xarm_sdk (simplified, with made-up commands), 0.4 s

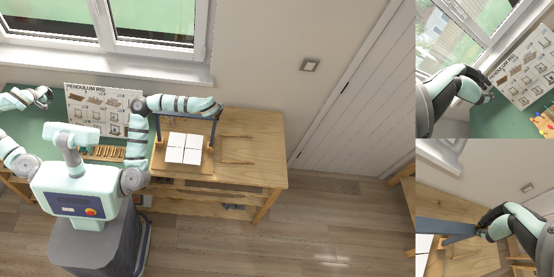R 445 -548 344, 1 0 -100, 82 -57 0, 7, tips 12 31 103, 19 49 104, 6 51 105. L 380 198 420, 17 0 -98, -98 0 -17, 15, tips 12 -25 104, 20 -53 105, 5 -53 105. Base. Camera -418 -492 1486, 54 -2 -84, 7 -99 7
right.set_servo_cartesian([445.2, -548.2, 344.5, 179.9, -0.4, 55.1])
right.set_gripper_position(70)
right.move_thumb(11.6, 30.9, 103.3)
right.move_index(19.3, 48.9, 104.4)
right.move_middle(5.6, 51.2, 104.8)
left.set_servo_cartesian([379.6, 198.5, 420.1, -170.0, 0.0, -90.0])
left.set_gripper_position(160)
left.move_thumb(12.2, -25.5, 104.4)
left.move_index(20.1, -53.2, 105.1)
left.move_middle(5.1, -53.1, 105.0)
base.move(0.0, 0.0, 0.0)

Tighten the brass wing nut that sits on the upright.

right.set_servo_cartesian([446.8, -546.8, 344.5, 180.1, -0.1, 4.0])
right.set_gripper_position(0)
right.move_thumb(14.7, 39.8, 100.6)
right.move_index(19.3, 45.9, 103.4)
right.move_middle(5.2, 44.3, 102.1)
left.set_servo_cartesian([379.4, 198.7, 420.1, -170.0, -0.1, -90.0])
left.set_gripper_position(163)
left.move_middle(5.1, -53.7, 105.1)
base.move(0.0, 0.1, 0.0)
